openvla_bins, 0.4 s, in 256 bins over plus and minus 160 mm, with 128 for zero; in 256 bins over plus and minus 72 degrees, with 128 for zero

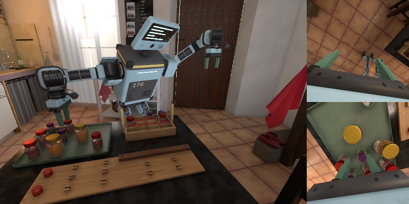R -431 92 669, 1 94 35, 8 35 -93, 48. L 420 -256 993, 1 94 33, -84 19 -51, 110. Base. Camera 1172, -1 -94 -33

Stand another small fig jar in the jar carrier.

119 145 128 128 129 129 110 128 128 128 128 128 128 255 128 128 128
